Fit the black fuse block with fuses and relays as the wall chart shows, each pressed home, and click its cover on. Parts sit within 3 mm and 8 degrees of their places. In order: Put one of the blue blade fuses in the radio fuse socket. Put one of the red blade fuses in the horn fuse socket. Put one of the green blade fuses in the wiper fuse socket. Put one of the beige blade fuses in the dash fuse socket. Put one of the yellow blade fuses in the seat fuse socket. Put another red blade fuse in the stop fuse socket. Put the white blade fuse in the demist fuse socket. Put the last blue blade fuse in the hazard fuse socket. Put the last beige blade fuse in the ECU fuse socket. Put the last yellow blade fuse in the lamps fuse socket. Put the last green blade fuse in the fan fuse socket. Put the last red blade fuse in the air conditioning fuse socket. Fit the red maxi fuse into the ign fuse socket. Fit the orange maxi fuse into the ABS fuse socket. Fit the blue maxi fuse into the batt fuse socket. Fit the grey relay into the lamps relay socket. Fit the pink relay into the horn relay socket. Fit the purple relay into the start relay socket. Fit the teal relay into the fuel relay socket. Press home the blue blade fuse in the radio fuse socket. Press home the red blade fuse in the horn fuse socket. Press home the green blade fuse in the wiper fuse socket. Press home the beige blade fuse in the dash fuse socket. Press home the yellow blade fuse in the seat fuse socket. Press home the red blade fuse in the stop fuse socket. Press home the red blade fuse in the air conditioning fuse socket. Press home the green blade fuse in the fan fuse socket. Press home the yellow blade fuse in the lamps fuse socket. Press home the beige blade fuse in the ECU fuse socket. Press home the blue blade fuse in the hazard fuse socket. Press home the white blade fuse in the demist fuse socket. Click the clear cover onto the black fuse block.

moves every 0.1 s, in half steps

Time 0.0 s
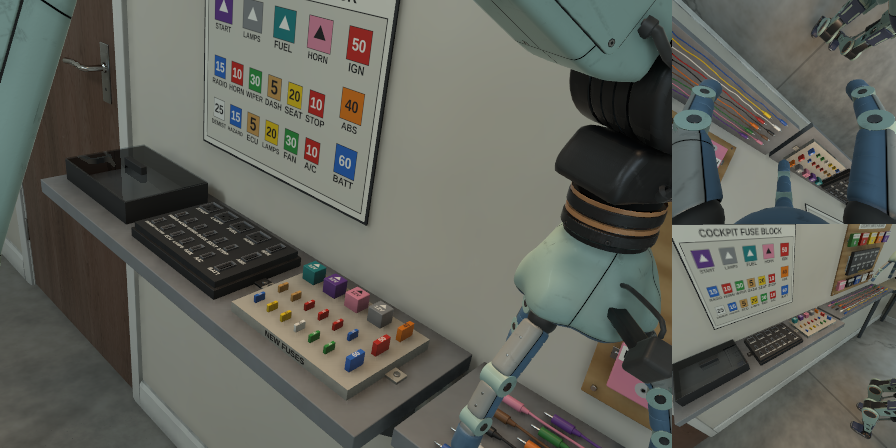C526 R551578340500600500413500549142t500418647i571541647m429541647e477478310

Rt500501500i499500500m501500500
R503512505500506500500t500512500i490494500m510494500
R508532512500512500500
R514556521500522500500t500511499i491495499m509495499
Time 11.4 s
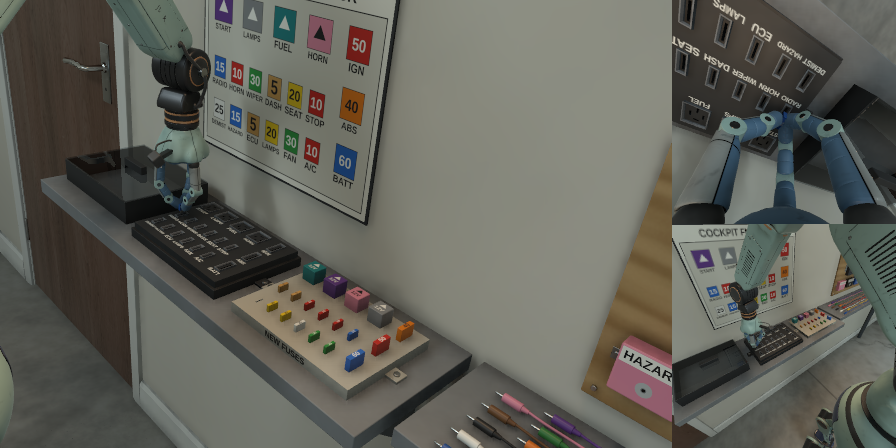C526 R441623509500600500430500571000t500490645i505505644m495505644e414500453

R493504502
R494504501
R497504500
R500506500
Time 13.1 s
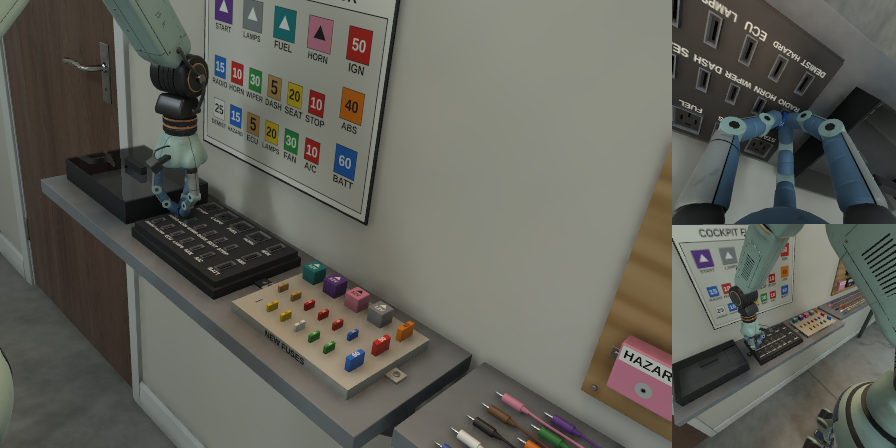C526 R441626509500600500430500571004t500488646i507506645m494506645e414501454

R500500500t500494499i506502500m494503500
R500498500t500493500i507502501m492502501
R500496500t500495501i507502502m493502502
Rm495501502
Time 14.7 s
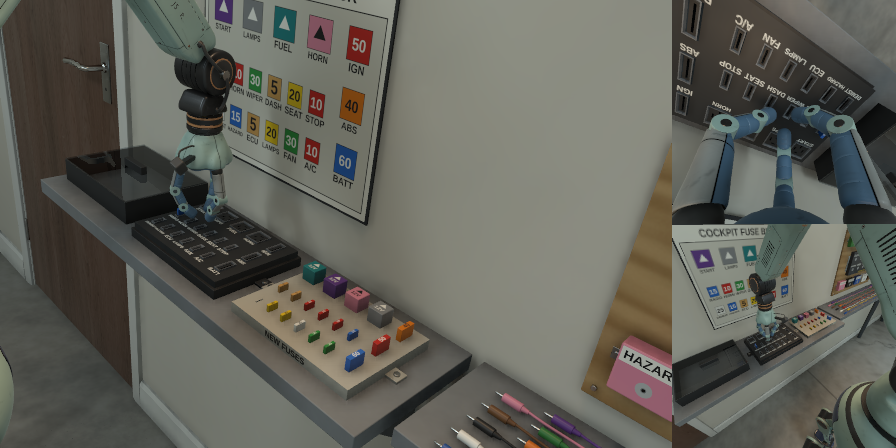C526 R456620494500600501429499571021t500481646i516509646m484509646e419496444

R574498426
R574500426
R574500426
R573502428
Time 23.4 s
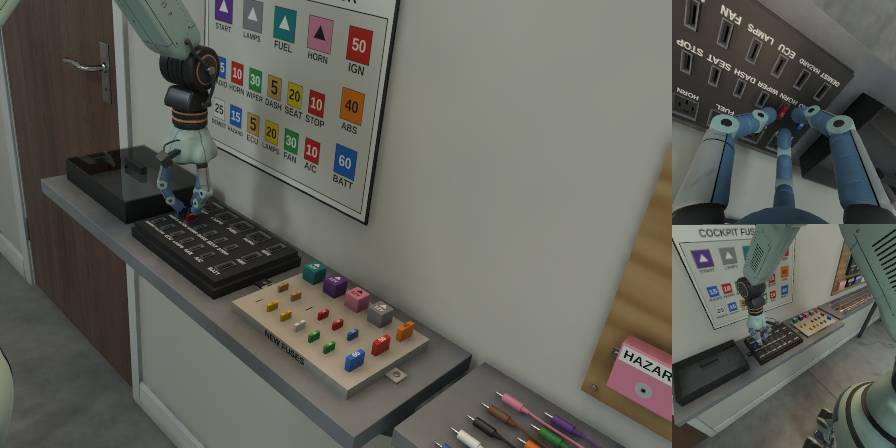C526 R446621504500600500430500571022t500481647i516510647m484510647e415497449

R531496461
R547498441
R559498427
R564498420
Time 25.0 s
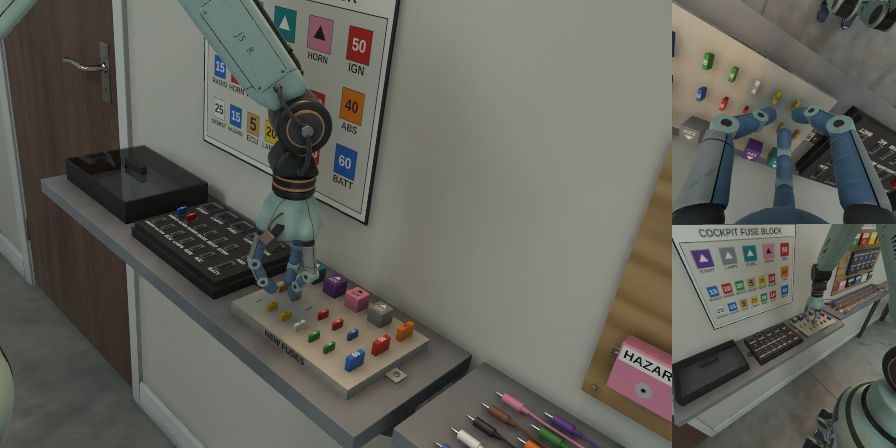C526 R497621440500600501430499571022t500481647i516510647m484510647e438496422

R555506431
R541506448
R529506464
R515510481
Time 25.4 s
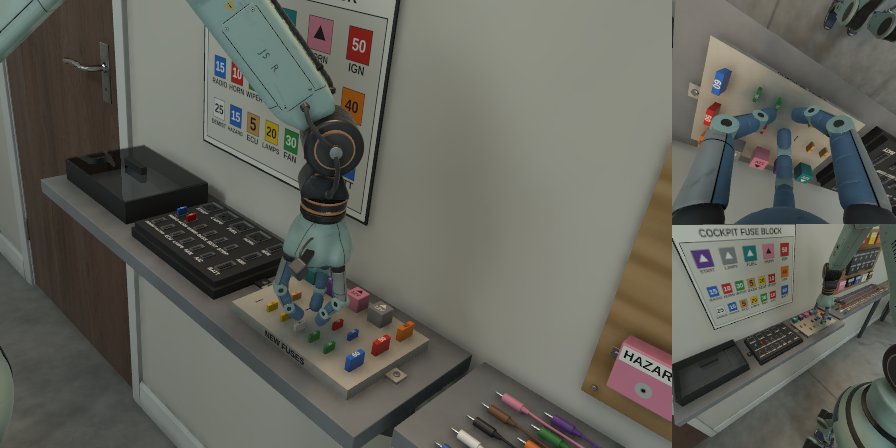C526 R507622428500600501429499571022t500481647i516510647m484510647e444499417

R505514494
R500514500
R499512502
hold
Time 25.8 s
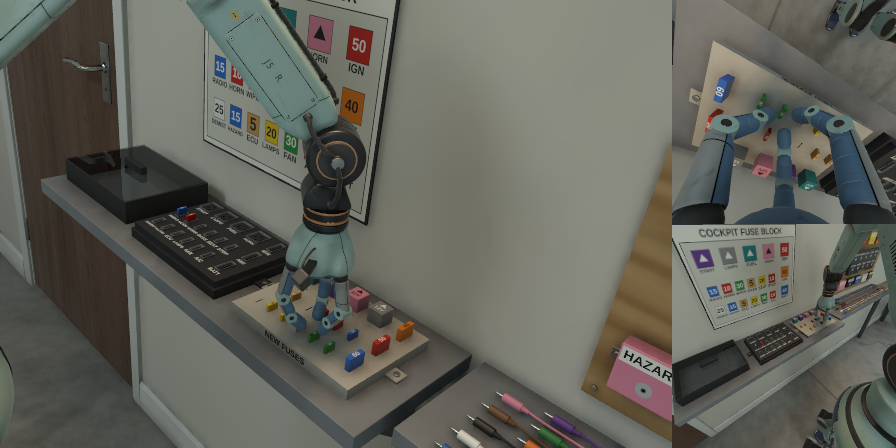C526 R507625427500600500430500571022t500481647i516510647m484510647e446500417

hold
hold
R500510500
R500518500
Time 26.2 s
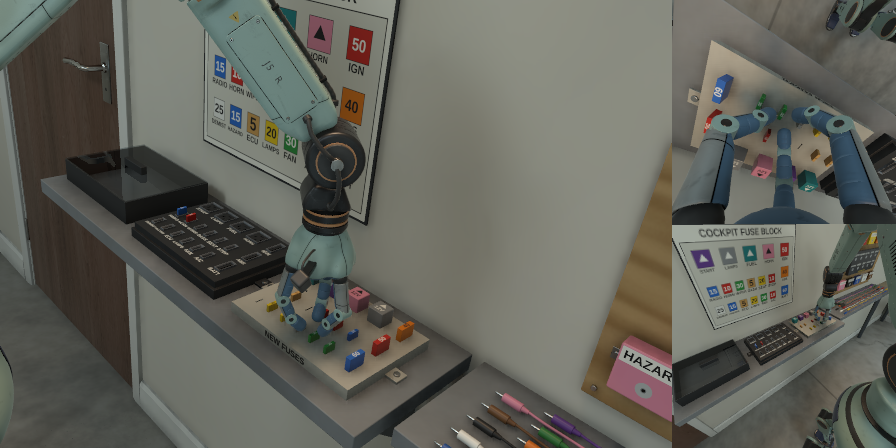C526 R507626427500600500430500571022t500481647i516510647m484510647e446501417

R500520500
R500516500t500505500i496497500m505497500
R499510502
R499506502t500505500i495497500m505497500
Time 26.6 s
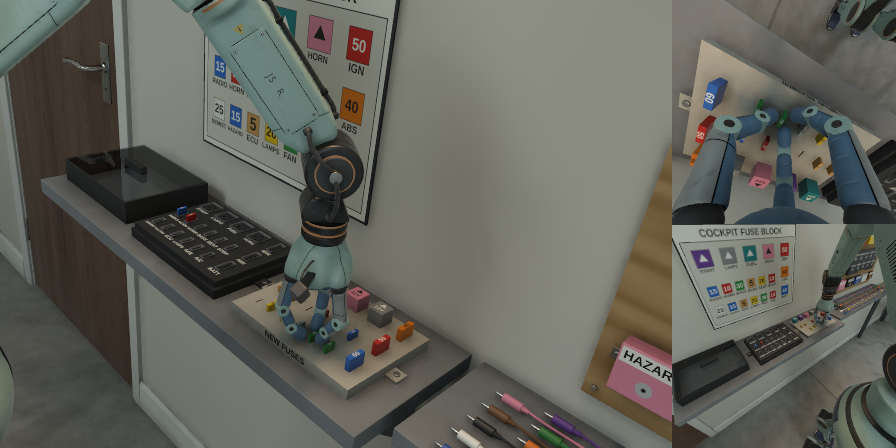C526 R507629427500600500429500571015t500485647i514508647m487508647e448503417

R500504500t500505500i495497500m505497500
Rt500505500i495497500m505497500
Rt500501500i495497500m505497500
Rt500507496i490494494m510494494
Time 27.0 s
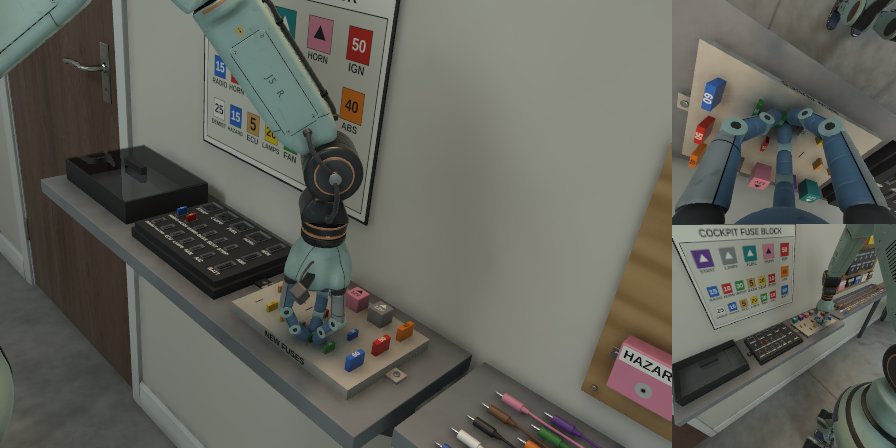C526 R507629427500600500429500571008t500488647i510506648m491506648e448503417

Rt500521486i475485479m525485479
Rt500533475i466479463m534479463
Rt500534473i465478460m535478459
R500496500t500533475m535478461
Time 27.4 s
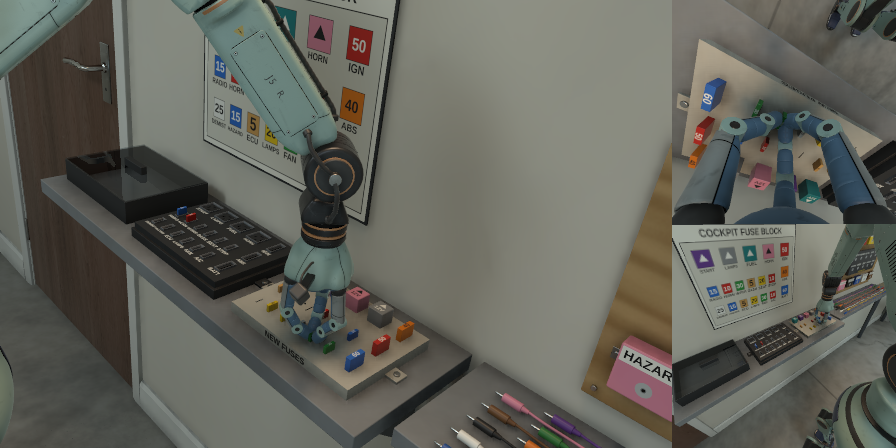C526 R507630427500600500430500571000t500490645i505505644m496505644e448503417

R500492500
R498482499
R498472499
R500474500
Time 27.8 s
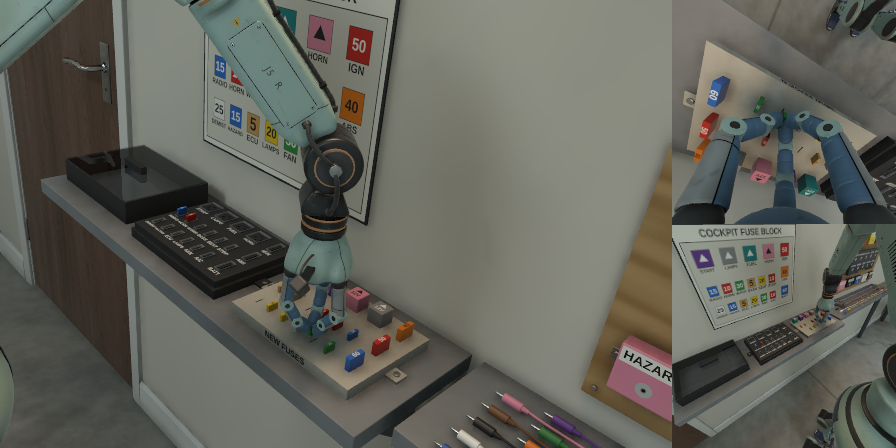C526 R507626427500600500430500571000t500490645i505505644m496505644e446501417

R499482504
R485490522
R468494541
R450494563
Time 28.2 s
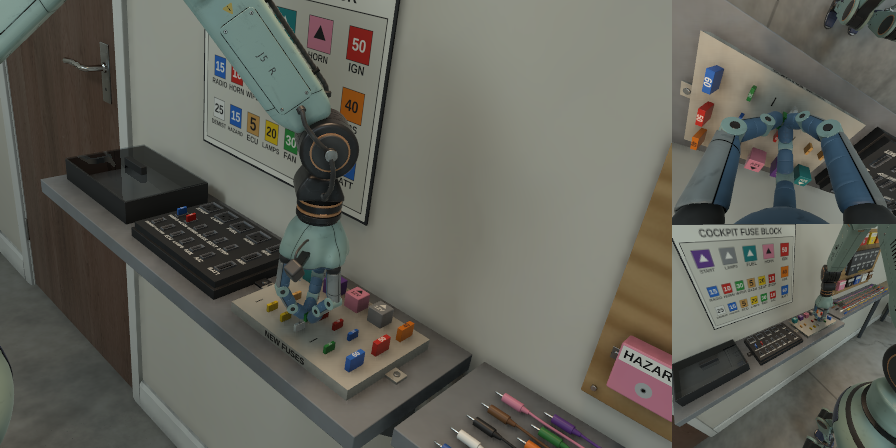C526 R504623431500600500430500571000t500490645i505505644m496505644e443498419

R439494577
R437494583
R435494584
R437494583
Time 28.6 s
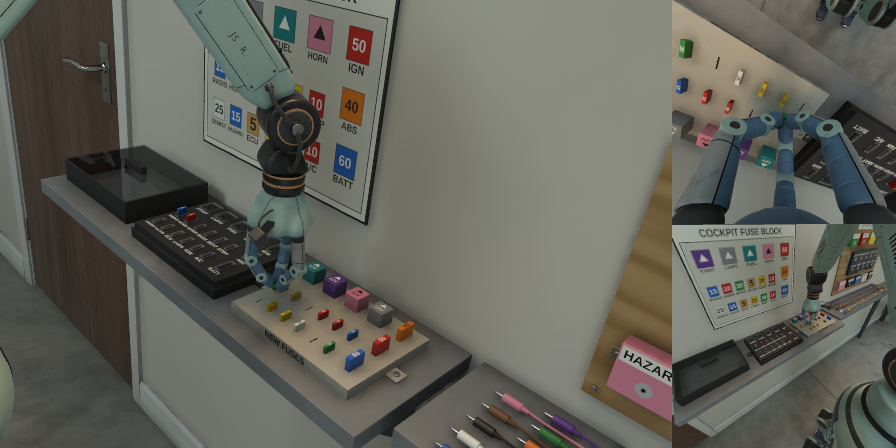C526 R490622449501600500430500571000t500490645i505505644m496505644e435495426

R435494584
R435494584
R435496584
R435496584
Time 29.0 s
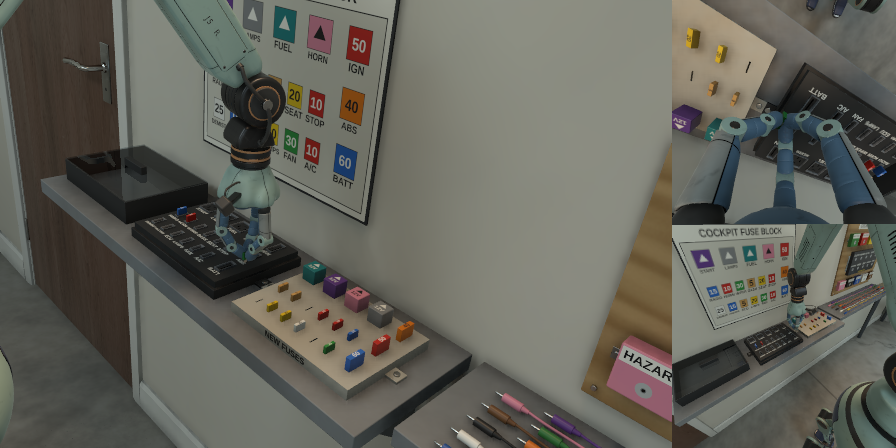C526 R476621467501600500430500571000t500490645i505505644m496505644e427493433

R435496584
R435498584
R438500581
R439500579
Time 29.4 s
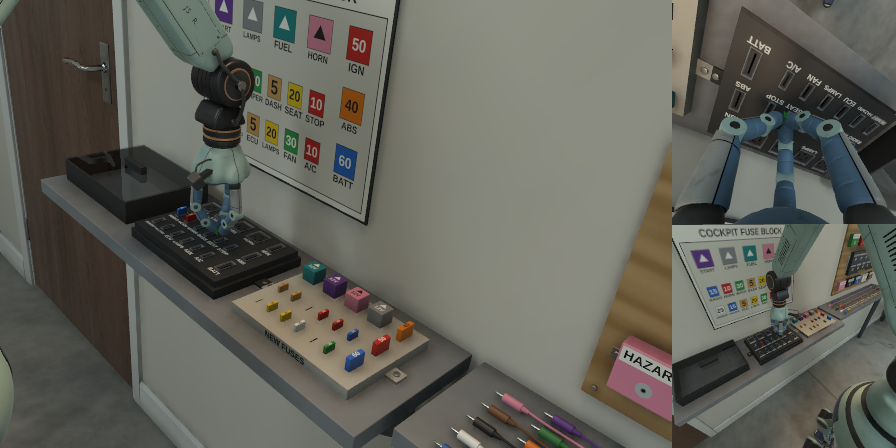C526 R462620485501600500430500571000t500490645i505505644m496505644e421494440

R443502572
R455504556
R472504539
R487508520
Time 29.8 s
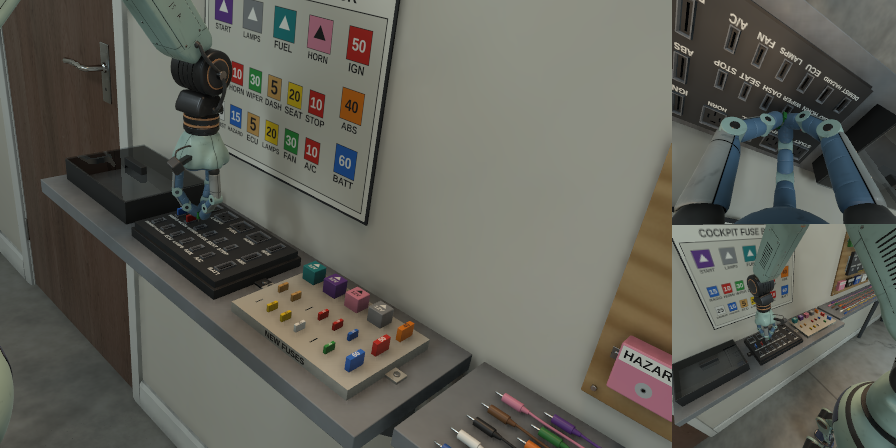C526 R452621498500600500430500571000t500490645i505505644m496505644e417496446

R496514505
R500514500
R501512498
R500508500
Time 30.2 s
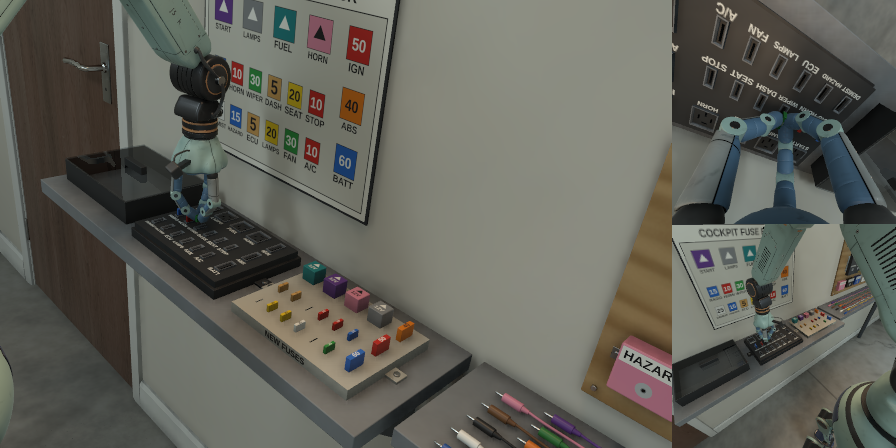C526 R452623498500600500430500571000t500490645i505505644m496505644e418498448

R500506500
hold
hold
hold
R500504500
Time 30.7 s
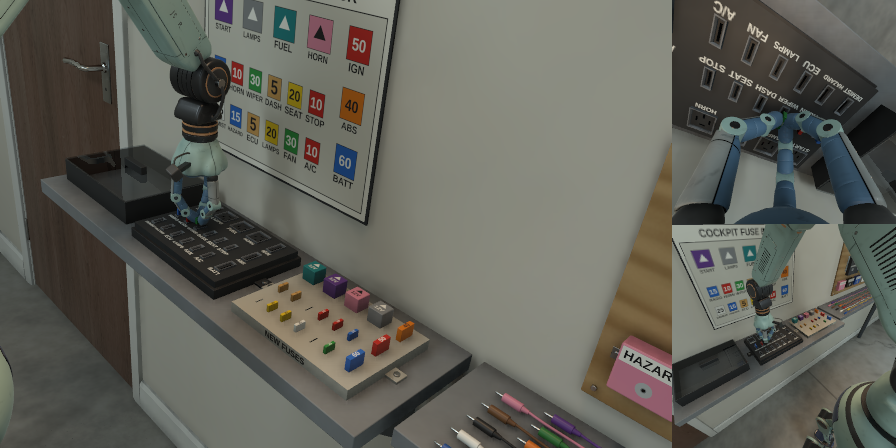C526 R452624498500600500430500571000t500490645i505505644m496505644e418498448

R500508500
R500514500
R500518500
R500520500
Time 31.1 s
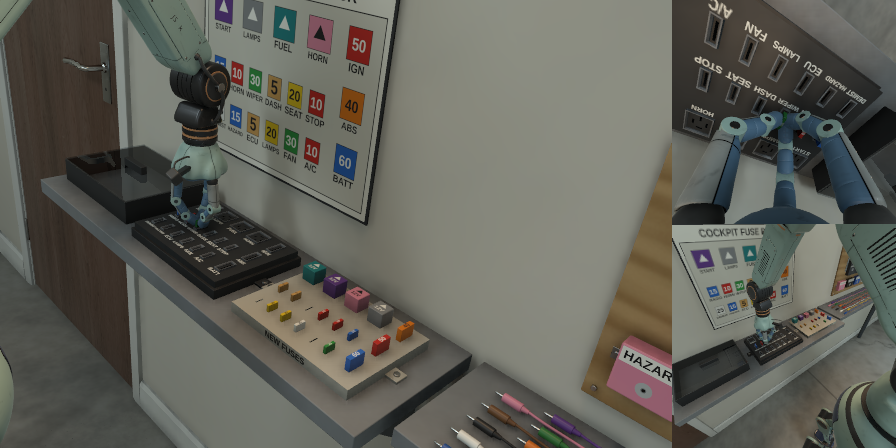C526 R452626498500600501430500571000t500490645i505505644m496505644e419499449

R500524500
R500522500
Ri466478462
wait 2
R500512500t500518490i480487484m520487484
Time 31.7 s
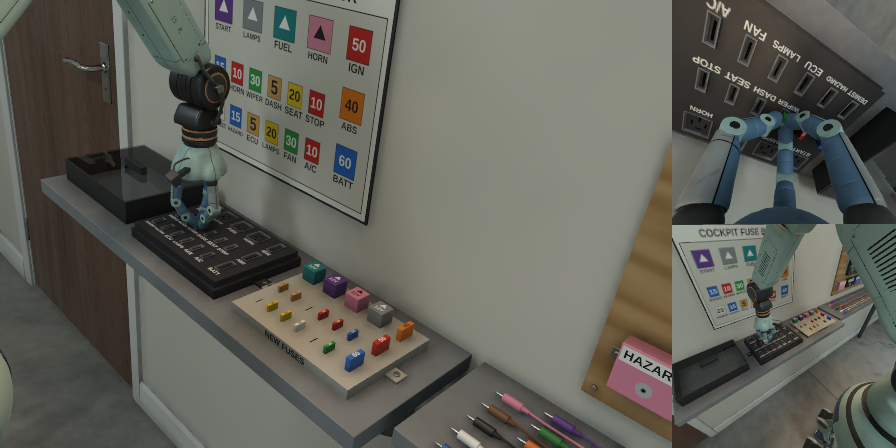C526 R452626498500600501430500571000t500490645i505505644m496505644e419499449

R500504500t500499500i499500500m501500500
R500500500t500498500i502501500m498501500
R500500500t500496500i503502500m497502500
R500498500t500494500i506503500m493503500
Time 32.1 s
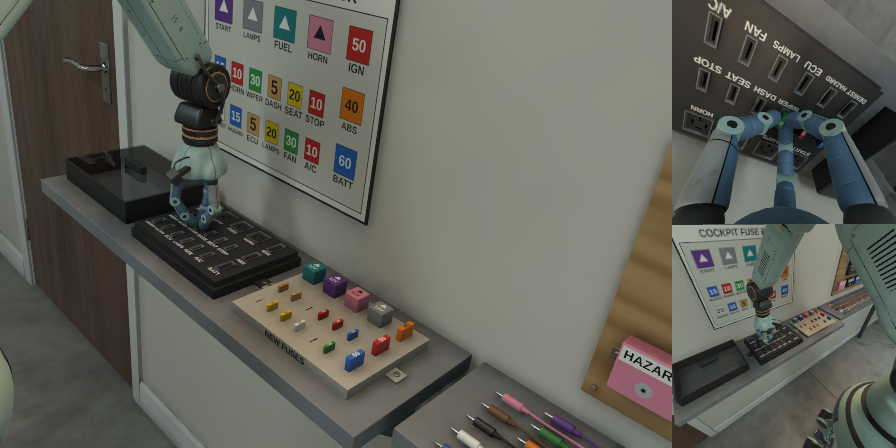C526 R452626498500600500430500571006t500487646i508506645m493507645e419499449

Rt500492500i507503501m492503501
R500498500t500495501i507502502m492502502
R500498500t500499501
R500492500
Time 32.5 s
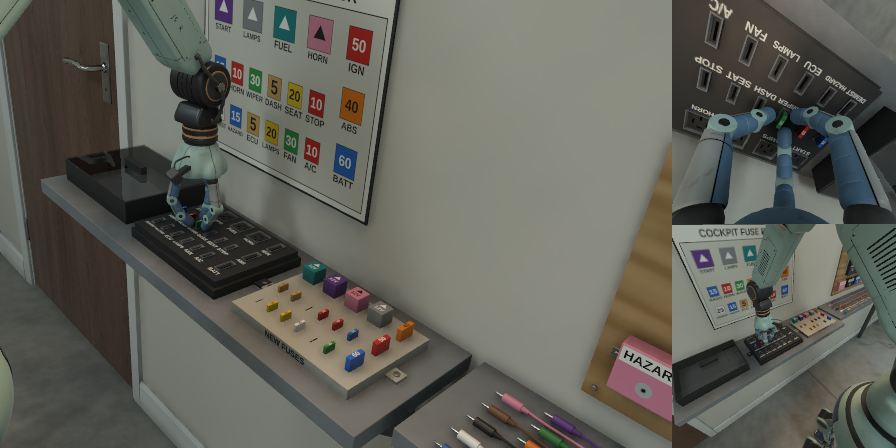C526 R452626498500600500430500571020t500480646i515509646m485509646e419499449

R500488500t500501500i502501500
R500482500
R500478500
R500482500
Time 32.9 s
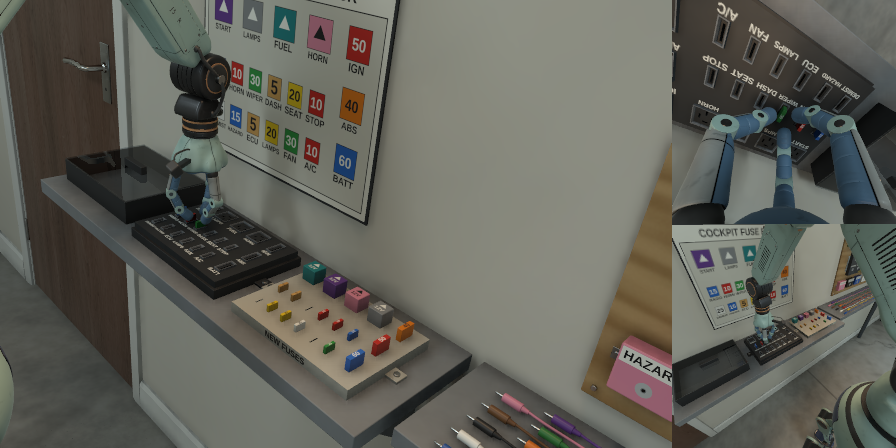C526 R452622498500600500430500571021t500482646i516510646m484509647e418497447

R502490497
R518496481
R538496462
R560496441
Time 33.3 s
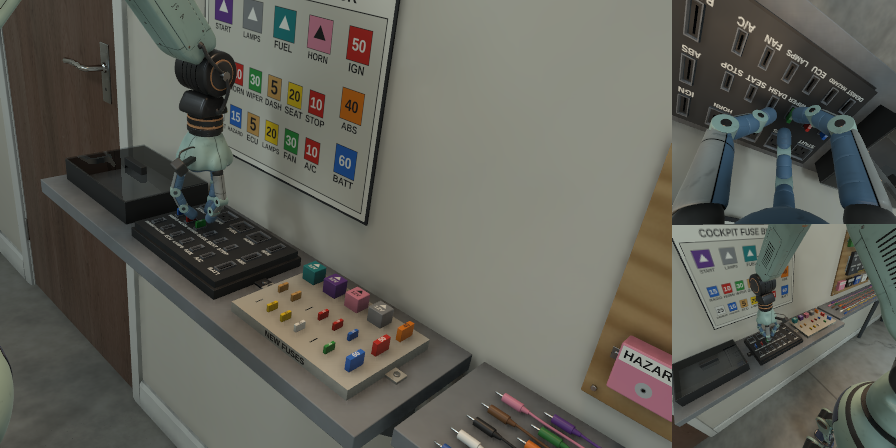C526 R456620494500600500429500571021t500482646i517510646m484509647e419496444

R573496428
R578498424
R581498421
R579502420
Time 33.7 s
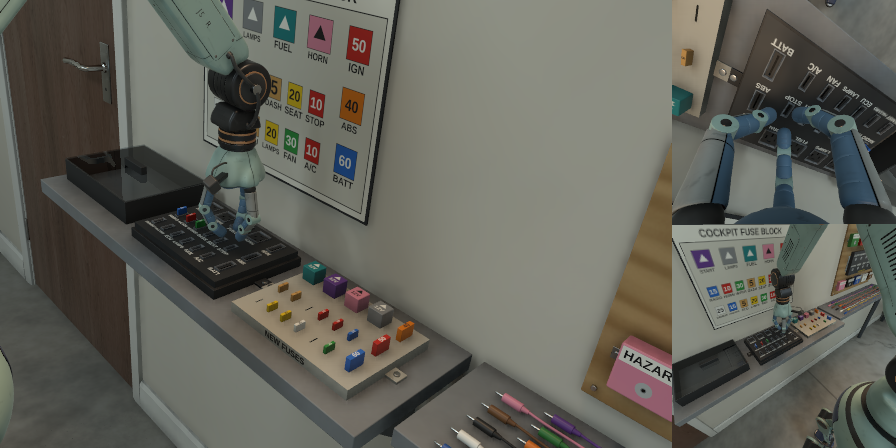C526 R472620478500600501430499571021t500481646i517510646m484509647e426495437

R578504421
R573506428
R568506434
R551508449
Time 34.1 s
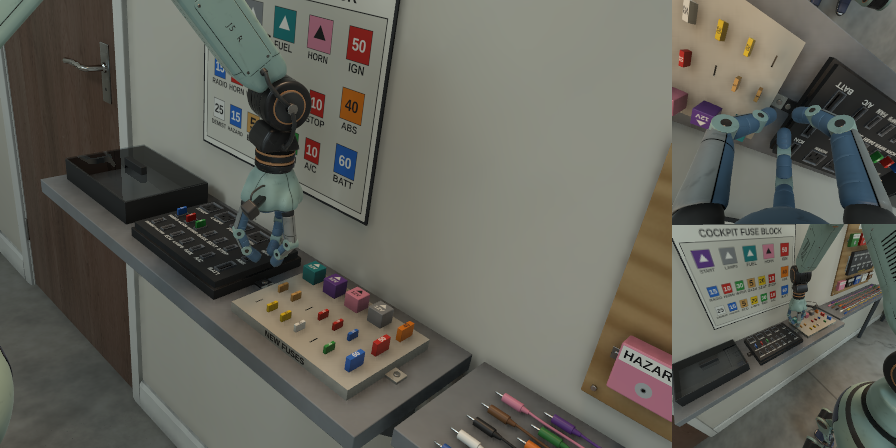C526 R488621462500600501429499571021t500481646i517510646m484509647e434497431

R537510463
R518514481
R507516495
R500512500
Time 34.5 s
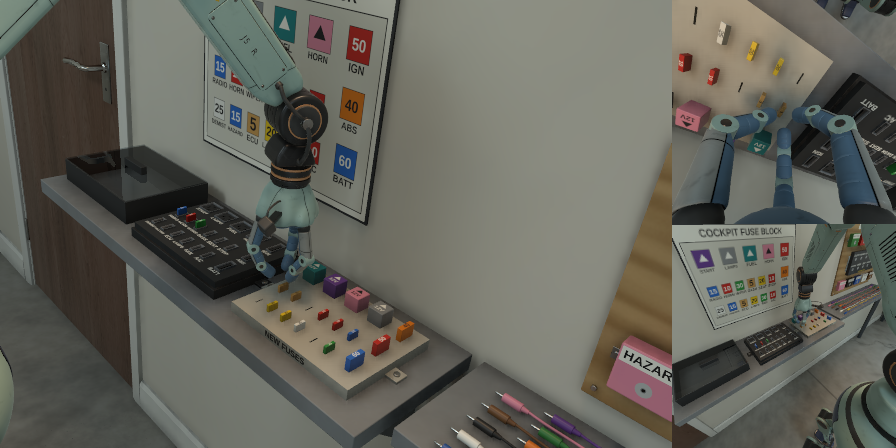C526 R494623457500600500429500571021t500481646i517510646m484509647e438499430

R500510500
R500506500
hold
hold
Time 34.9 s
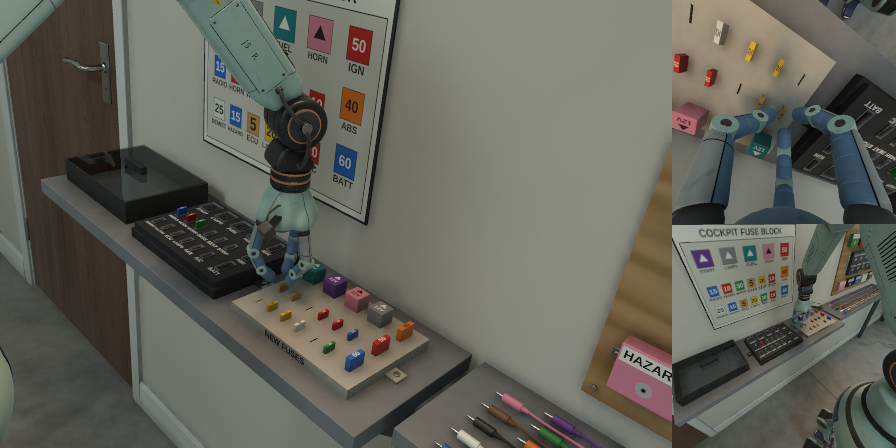C526 R494625457500600500429500571021t500481646i517510646m484509647e438500430

R500510500
R500518500
R500520500
R500516500t500504500i496498500m504497500
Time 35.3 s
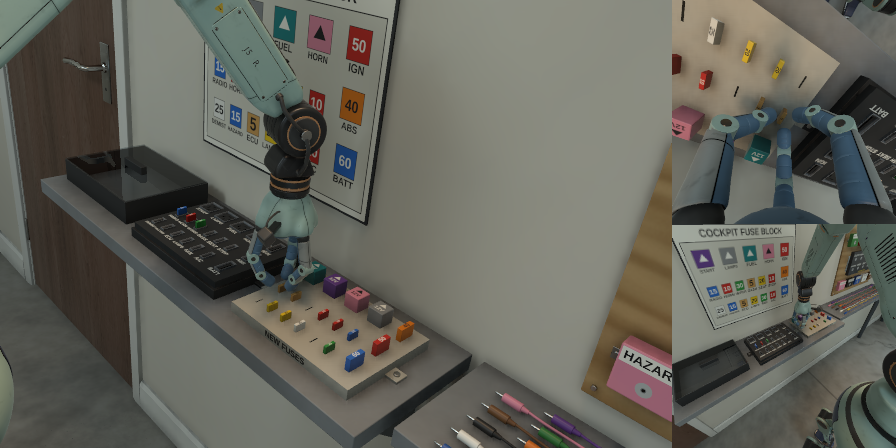C526 R494628457500600500430500571021t500481646i517510646m484509647e440501431

R500510500
R500506500t500504500i496498500m505497500
Rt500504500i496497500m505498500
Rt500504500i496497500m505498500
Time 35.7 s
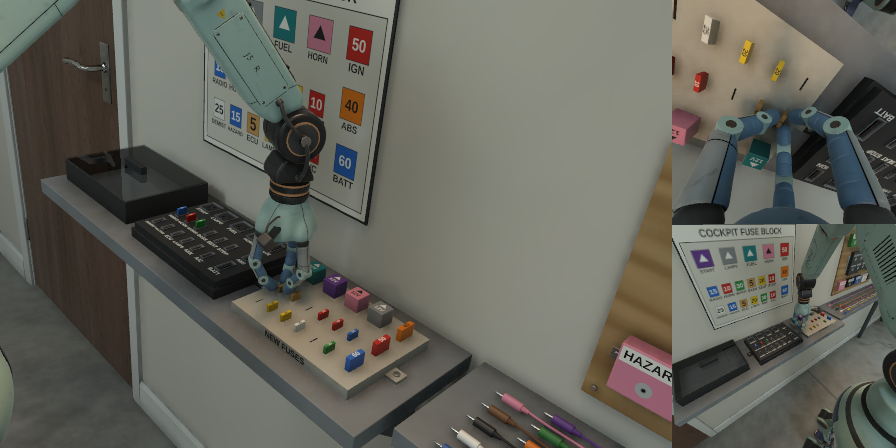C526 R494629457500600500430500571012t500486646i512508646m489506647e440502432

Rt500504500i496497500m505497500
Rt500501500i499499500m502499499
Rt500513493i483490489m517489488
Rt500526482i469482472m531481471
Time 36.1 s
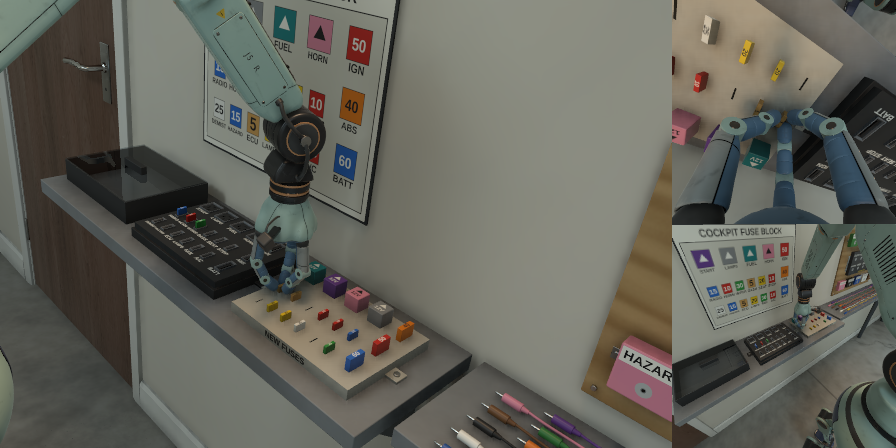C526 R494629457500600500430500571005t500488647i509506646m494505646e440502432

Rt500534473i463478460m536477459
R500498500i466479462m535478460
R499494502t500532475i466479463
R499480502t500529478i468480466m533478464
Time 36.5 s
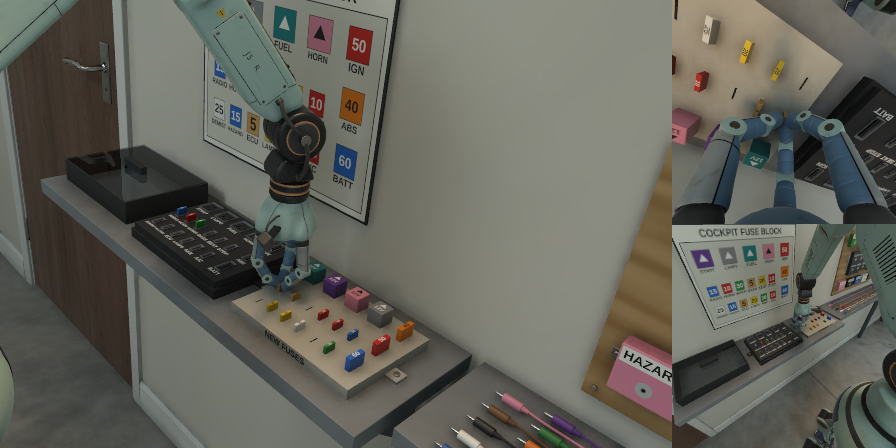C526 R494629457500600500430500571000t500490645i506505644m496505644e440502431

R496470502t500525484i473482475m528481473
R483468515t500523486i475484478m526482476
R467474532
R449484551t500523485
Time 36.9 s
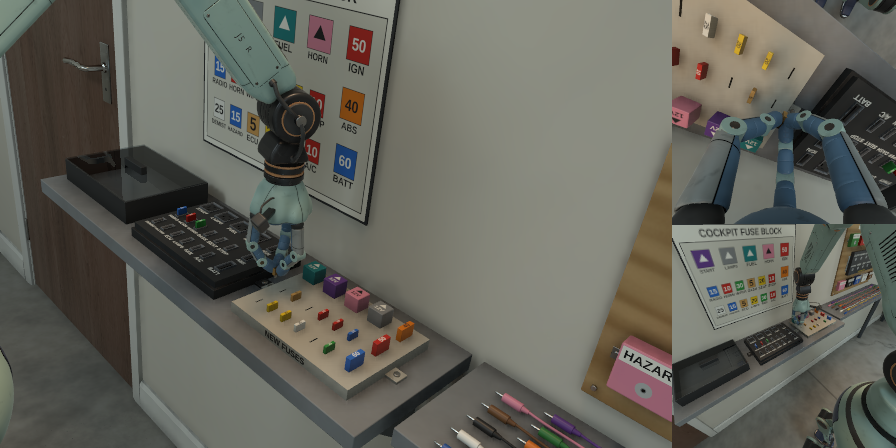C526 R490623461500600500429500571000t500490645i506505644m496505644e435498431

R437490563
R432492569
R432492569
R431494568
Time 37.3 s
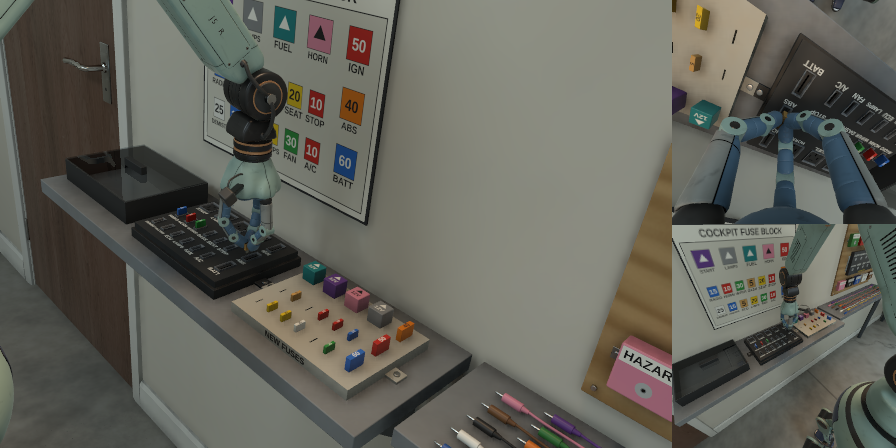C526 R476621475501600500429500571000t500490645i506505644m496505644e428495437

R432496566
R437498563t500525483i473483475m528481473
R441500558i473483476m527482474
R454502545t500523485i474484478m526482476
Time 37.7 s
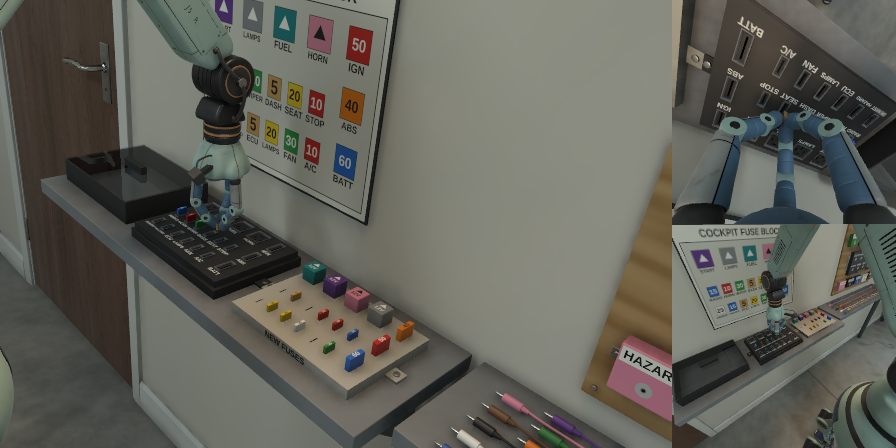C526 R462620488500600500430500571000t500490645i506505644m496505644e421495442

R468504533
R485510516
R496514505
R500514500
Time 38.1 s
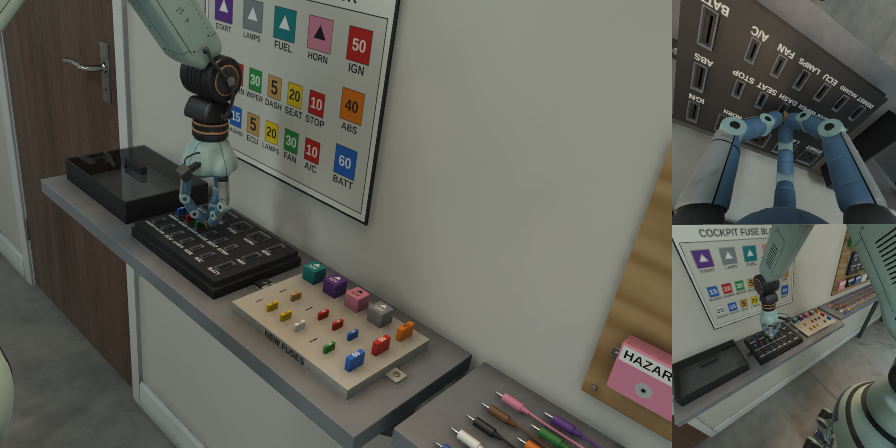C526 R457622493500600500430500571000t500490645i506505644m496505644e420496445

R500512500
R500508500
R501506498
hold
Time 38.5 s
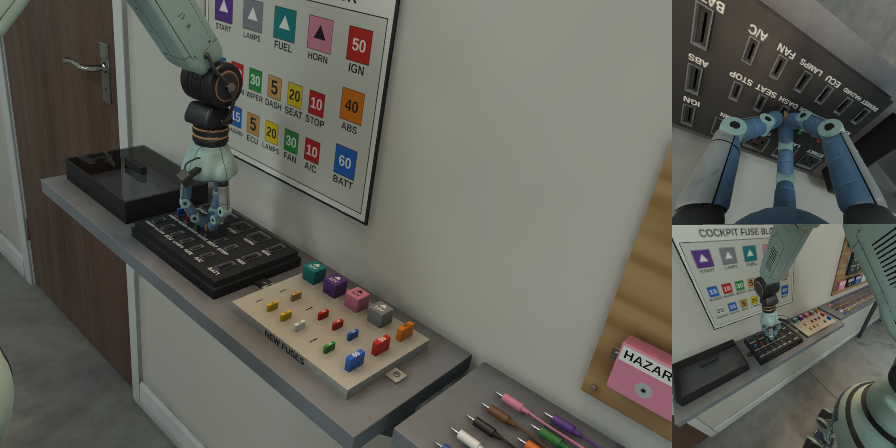C526 R457624493500600500429500571000t500490645i506505644m496505644e421497445

R500500500
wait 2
R500502500
R500504503
R500504503
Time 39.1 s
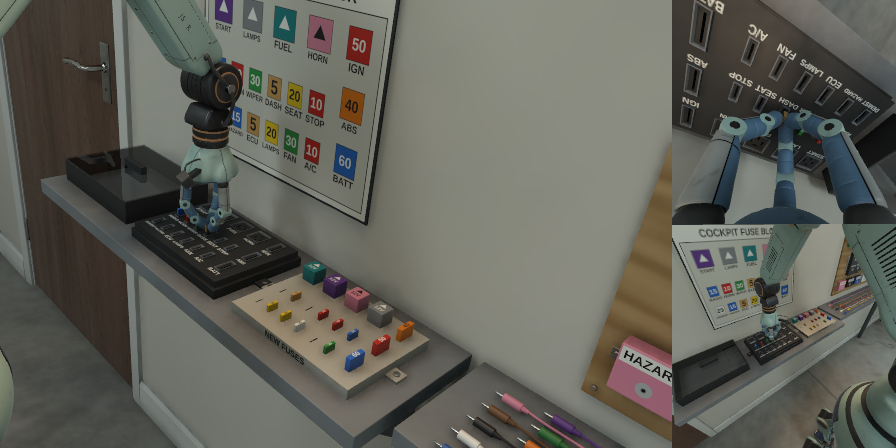C526 R457624493500600500430500571000t500490645i506505644m496505644e421498446

R500506500
R500512500
R500518500
R500522500t500526482i471482473m529481471
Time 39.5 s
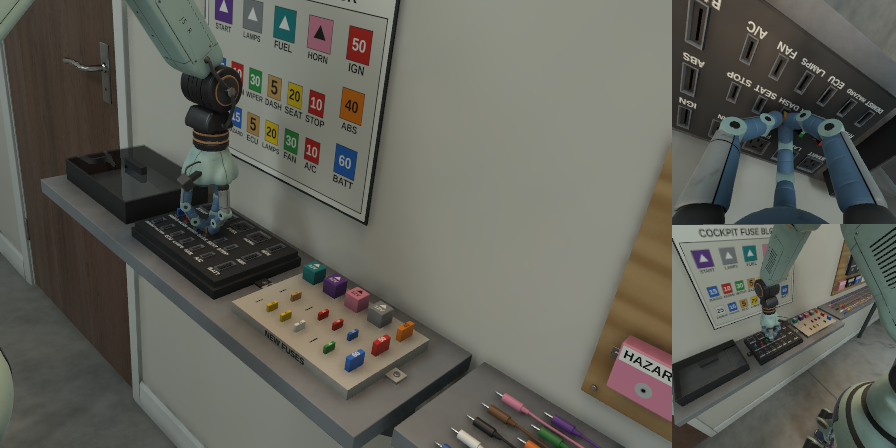C526 R458626493500600501430500571000t500490645i506505644m496505644e421498446

R498526499t500529479i468480468m532479466
Rt500532476i466479463m534477461
Rt500531476
hold
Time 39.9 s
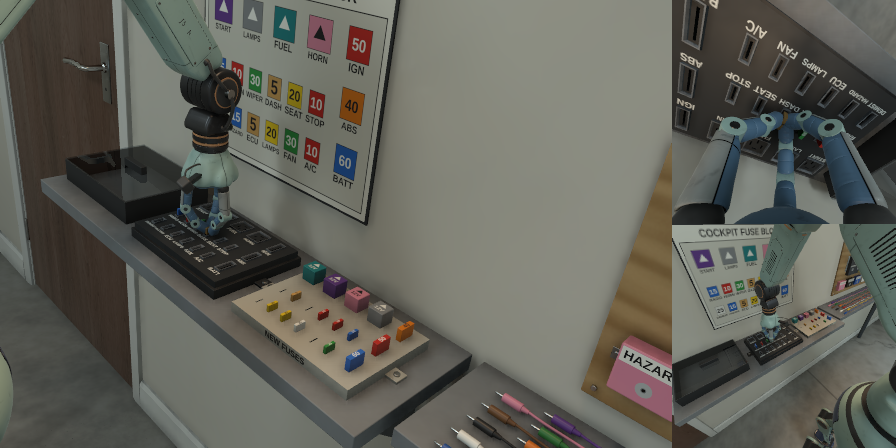C526 R458626493501600501430500571000t500491645i506505644m496505644e422499447

hold
R498512499t500517490i480487485m520487484
R498504499t500500501i499500500m501500500
R498502499t500498500i502501500m498501500
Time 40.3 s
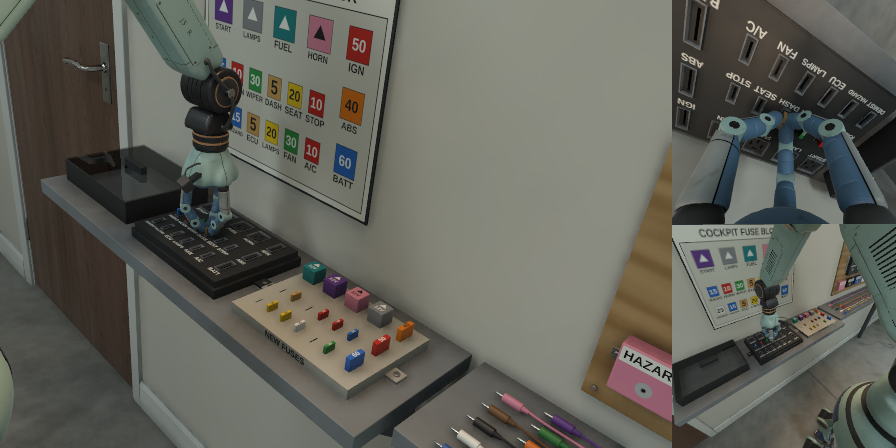C526 R458626493500600501430500571003t500489646i507506645m495506645e421499446

R500500500t500496500i503502500m497502500
R500500500t500494499i505502500m493503500
R500498500t500492500i506502501m492502501
Rt500495501i506502502m492502502
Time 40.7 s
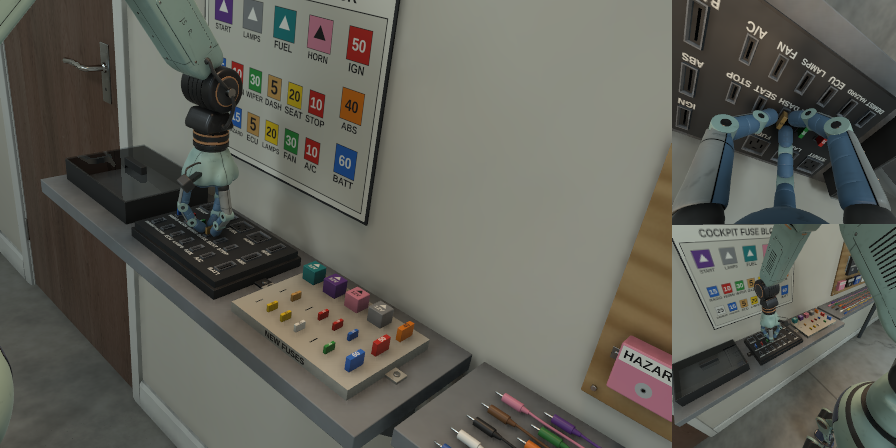C526 R458626493500600500430500571016t500482645i512508645m488509645e421498446

R500496500i505501502
R500494500t500500501m497501501
R500488500
R500482500
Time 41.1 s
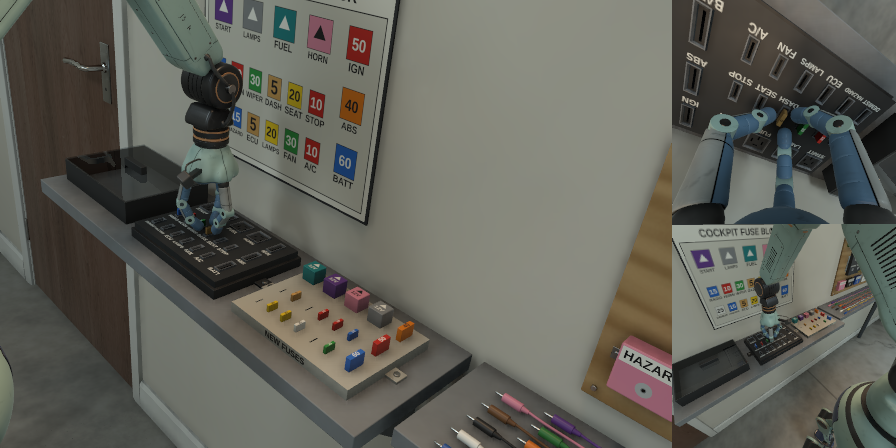C526 R457624493500600500430500571021t500481646i516509646m484510646e421498446

R500478500m499500500
R500482500
R501490496
R512494482
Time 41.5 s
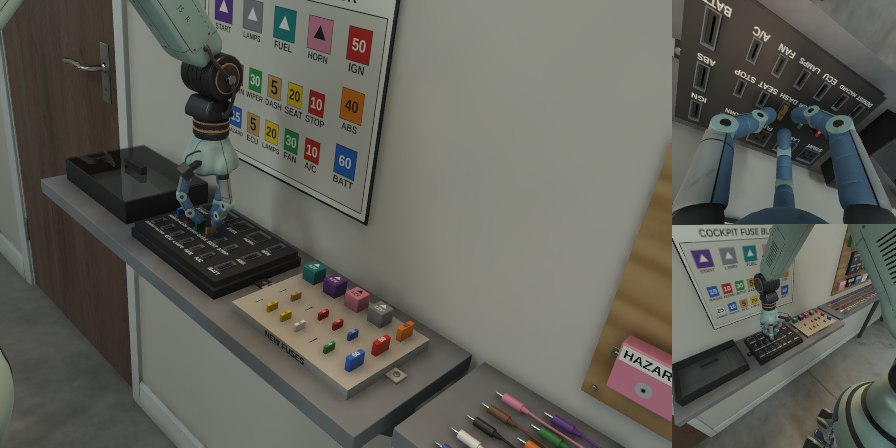C526 R458621492500600500429500571021t500481646i516509647m484510646e420496444

R526496462
R539496442
R547496428
R551498423
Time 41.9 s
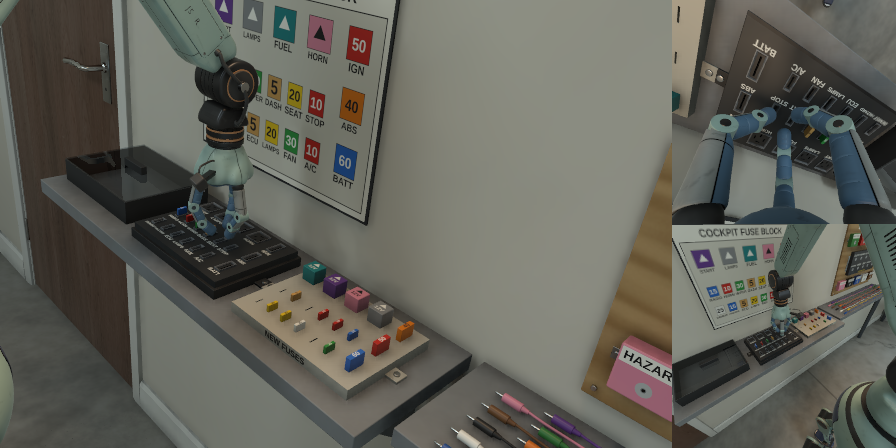C526 R467620479500600501429499571021t500481646i516509647m484510646e422494439

R554500420
R552500422
R551500420
R551502423
